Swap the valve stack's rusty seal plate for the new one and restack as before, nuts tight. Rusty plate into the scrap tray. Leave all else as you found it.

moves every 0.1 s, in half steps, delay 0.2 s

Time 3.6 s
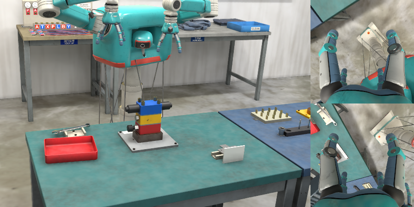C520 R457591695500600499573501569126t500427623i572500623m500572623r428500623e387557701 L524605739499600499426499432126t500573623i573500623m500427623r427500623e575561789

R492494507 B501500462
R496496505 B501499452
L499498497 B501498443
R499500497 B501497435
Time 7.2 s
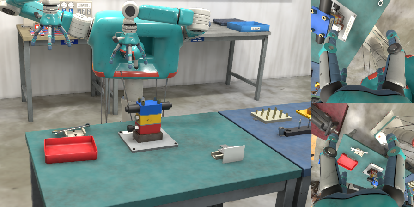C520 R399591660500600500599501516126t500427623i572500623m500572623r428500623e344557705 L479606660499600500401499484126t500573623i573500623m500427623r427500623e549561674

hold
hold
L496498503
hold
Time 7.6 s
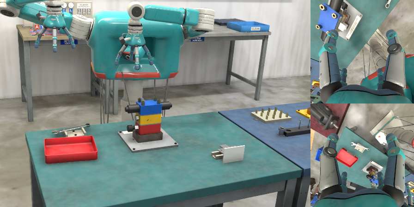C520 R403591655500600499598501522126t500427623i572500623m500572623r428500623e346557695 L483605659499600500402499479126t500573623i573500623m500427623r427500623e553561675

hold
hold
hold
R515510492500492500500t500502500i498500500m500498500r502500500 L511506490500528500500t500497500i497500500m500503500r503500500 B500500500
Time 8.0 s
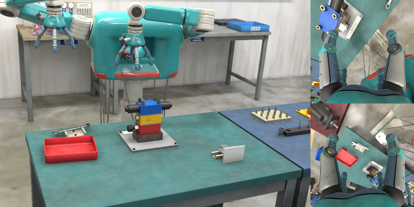C520 R404591654500600499598501522126t500427623i572500623m500572623r428500623e346557695 L483605658499600500402499479126t500573623i573500623m500427623r427500623e553561675

R534524474503482499500t500511500i489500500m500489500r511500500 L527518475501556498500t500489500i489500500m500511500r511500500
R555538458503468499500t500512500i488500500m500488500r512500500 L544530459501574498500t500488500i488500500m500512500r512500500
R570548447500456500500t500511499i489500499m500489499r511500499 L554540446500584500500t500490500i489500500m500511500r511500500
R577554441500446500500t500507499i490500499m500490499r510500499 L562546439500590500500t500493500i489500500m500511500r511500500
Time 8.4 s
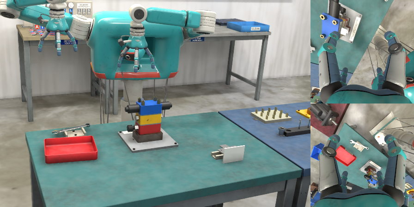C520 R410596649500600500594500534114t500436624i564500624m500563624r436500624e349559686 L488609654500600500401500513114t500564623i564500624m500436624r436500624e556565675

R581556441500442500500t500506500i489500500m500489500r511500500 L565546438500594500500t500494500i489500500m500511500r511500500
R581558441498440499500t500505500i488500500m500488500r512500500 L561546440500594500500t500495500i489500500m500511500r511500500
R578558442498440499500t500505500i488500500m500488500r512500500 L554546450500590500500t500495500i489500500m500511500r511500500
R576556443498444499500t500506500i488500500m500488500r512500500 L538542467500580500500t500493500i489500500m500511500r511500500
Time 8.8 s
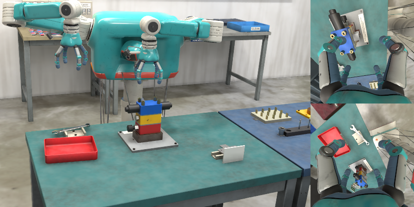C520 R427609636500600501572500570093t500445623i551500623m500551623r449500623e362567666 L502620640500600500430500572093t500555624i551500623m500449623r449500623e565573674

R571550447498450499500t500508500i488500500m500488500r512500500 L519536483500568500500t500492500i489500500m500511500r511500500
R557540458498464499500t500509500i488500500m500488500r512500500 L504520495500540500500t500491500i488500500m500512500r512500500
R540526472498476499500t500509500i488500500m500488500r512500500 L499504502500514500500t500491500i488500500m500512500r512500500
R519512487t500510500i488500500m500488500r512500500 Lt500491500i487500500m500513500r513500500
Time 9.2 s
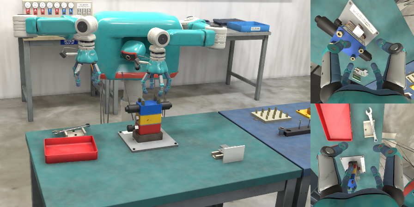C520 R443620625500600500542500591071t500453623i538500623m500538623r462500623e376575654 L507628635500600500470500596073t500547624i539500624m500461624r461500624e567578675

Rt500512500i488500500m500488500r512500500 Lt500488500i487500500m500513500r513500500
R499496502500500500500t500512500i488500500m500488500r512500500 L499498502t500488500i487500500m500513500r513500500
R499496502t500512500i492500500m500492500r508500500 Lt500487499i494500499m500506499r506500499
Rt500512500i494500500m500494500r506500500 Lt500487499i493500499m500507499r507500499
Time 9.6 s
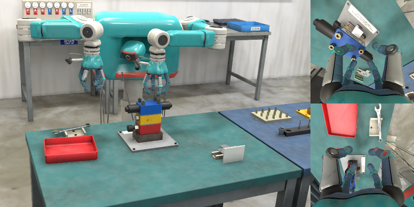C520 R445622623500600500538500593045t500466623i525500623m500525623r475500623e379576652 L507628635500600500471500596046t500534624i525500624m500475624r475500624e567578675

Rt500512500i496500500m500496500r504500500 Lt500489499i497500499m500503499r503500499
Rt500504498i492500497m500492497r508500497 Lt500493497i485500494m500515494r515500494
R498496504t500513493i477500488m500477488r523500488 L498494504t500498500i498500500m500502500r502500500
R498494504t500502500i497500499m500497499r503500499 Lt500495498i493500497m500507497r507500497
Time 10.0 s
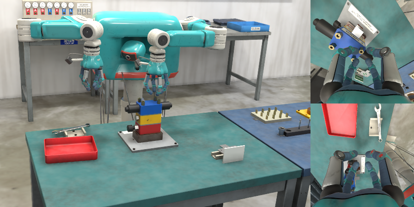C520 R445622623500600500538500593025t500479623i518500623m500518623r482500623e379576652 L507628635500600500471500596025t500520622i518500622m500482622r482500622e567579675

R498494504t500510497i489500494m500489494r511500494 L498494504t500484493i481500489m500519489r519500489
Rt500494504i511500505m500510505r489500505 Lt500498501i504500502m500496502r496500502
Rt500498503i509500504r491500504 Lt500496499i493500498m500507498r507500498
Rt500496503 Lt500507505i511500506m500490505r489500506
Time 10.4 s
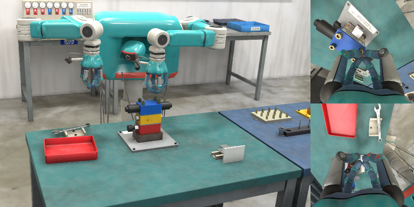C520 R445621623500600500538500593009t500486620i508500619m500509619r492500619e379576652 L507627635500600500471500596005t500510618i507500618m500492618r493500618e567578675

L500500500498516499500i508500503r492500503
L501508498500556500500
L501516498500590500500
L499518497500604500500
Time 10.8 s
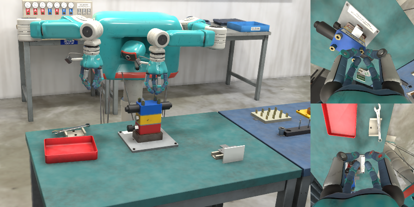C520 R445621623500600500538500593022t500482623i517500623m500517623r483500623e379576652 L507628635500600500489500599019t500517623i516500623m500484622r484500623e567579674

L498518499500606500500t500494500i496500500m500504500r504500500
L500518500500604500500t500494500
L501516503501588498500m500505500
L501508503501550498500t500496500i495500500m500505500r505500500
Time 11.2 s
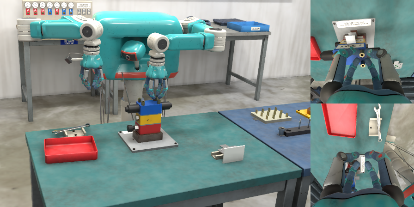C520 R445621623500600500538500593022t500482623i518500623m500517623r482500623e378576652 L507633634500600500561500580015t500514624i515500623m500485623r485500623e567581674

L499500502500516500500t500500499i501500500m500500501r504500500
Li501500500m500499500r504500500
Lt500501499m500499499r505500500
Lr505500500
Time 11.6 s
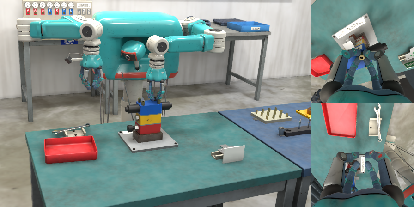C520 R445621623500600500538500593022t500482623i518500623m500517623r482500623e378576652 L507634634500600500577500564013t500512623i515500623m500486624r489500623e567582674

L499496502500496500500t500496499i494500498m500508497r505500497
L499496502500460500500t500491496i486500493m500516493r512500492
L498496504500412500500t500485492i478500487m500523487r520500485
L498496504498386499500t500482488i473500481m500527481r525500480
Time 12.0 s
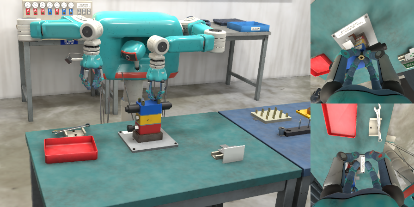C520 R445621623500600500538500593022t500482623i518500623m500517623r482500623e378576652 L507634634500600500569500573010t500511623i514500623m500488623r491500623e567582674

L498496504497380501500t500479485i469500477m500530477r528500477
L496494503497378501500t500477482i465500471m500533472r530500473
L496494500499378502500t500475479i462500466m500535467r533500469
L496494500497378501500t500472476i460500460m500537462r535500464
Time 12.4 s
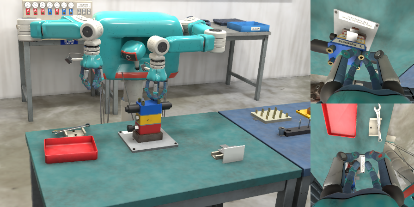C520 R445621623500600500538500593022t500482623i518500623m500517623r482500623e378576652 L507634634500600500489500599005t500509622i513500622m500491622r493500621e567582674

L495494497497378501500t500472475i459500458m500538460r535500462
L495494497498378499500r535500463
L495494496498378499500
L498494495497378501500
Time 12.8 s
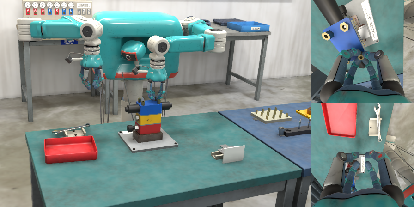C520 R445621623500600500538500593022t500482623i518500623m500517623r482500623e378576652 L507634635500600500416500554005t500509621i513500622m500491622r494500621e567582674

L499494493497376501500
L501494494497376501500e500506500
L503494495498376499500
L503494493498376499500i459500457r534500464
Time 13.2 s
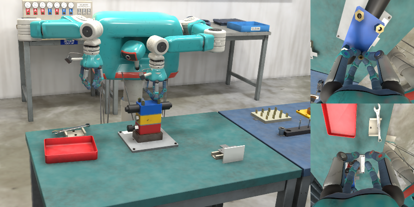C520 R445621623500600500538500593022t500482623i518500623m500517623r482500623e378576652 L506634635500600500405500468004t500509621i513500622m500491622r494500621e567582674

L505494494498376499500
L506494496498378499500
L508494497498378499500
L507494499498376499500m501538459r534501465
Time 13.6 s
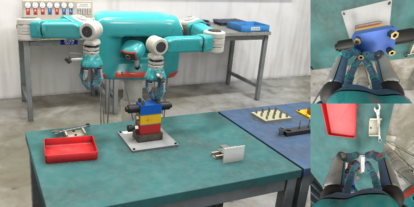C520 R445621623500600500538500593022t500482623i518500623m500517623r482500623e378576652 L506634635500600500466500406004t500509621i513500622m500491622r494500621e566582674

L509492500498376499500
L508492502498378499500
L507494503498378499500
L506494505498376499500
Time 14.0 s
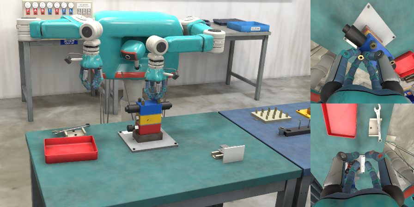C520 R445622623500600500538500593022t500482623i518500623m500517623r482500623e378576652 L506634634499600500552500415005t500509621i513500622m500491622r494500621e566582674

L506492507498378499500m501538459r534501466
L503492508499378497500
L503492508501382498500t501476480i462501464m501535466r530501472
L500492509500418500500t500489494i480500489m501518489r515500491
